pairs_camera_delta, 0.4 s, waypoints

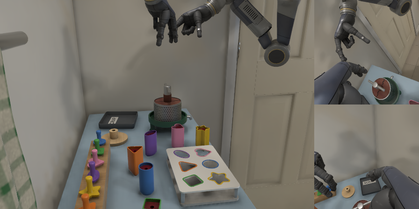R 105 -265 981, -32 89 -31, -86 -14 49, 96, tips 15 -12 123, 24 105 124, 6 106 125, -10 40 67, -21 39 59. L 31 -209 851, 2 95 32, -43 30 -85, 96, tips 15 12 123, 24 -105 124, 6 -106 125, -10 -40 67, -21 -39 59. Base. Camera 444, -2 -95 -32

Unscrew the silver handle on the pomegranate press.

R: position x=+1 y=+0 z=-1 rotation rx=+0.1 ry=+0.0 rz=+0.0 thumb thumb_x=+0 thumb_y=+0 thumb_z=+0 index index_x=-1 index_y=+0 index_z=+0 middle middle_x=+0 middle_y=+0 middle_z=+0 ring ring_x=+0 ring_y=+0 ring_z=+0 little little_x=-1 little_y=+0 little_z=+1 | L: position x=+1 y=+0 z=-1 rotation rx=+0.1 ry=-0.1 rz=+0.1 thumb thumb_x=+0 thumb_y=+0 thumb_z=+0 ring ring_x=+0 ring_y=+0 ring_z=+0 little little_x=+0 little_y=+0 little_z=+0 | base forward=+17 left=-34 turn_left=-7.3
